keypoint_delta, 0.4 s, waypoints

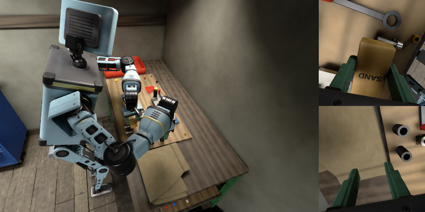R 84 699 557, 1 100 0, -34 0 94, 41. L -109 812 736, 0 100 0, -90 0 -45, 49. Base. Camera 903, 6 67 74, 100 -9 0

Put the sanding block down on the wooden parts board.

R500501500 L530443549520499488480499510 B500500500
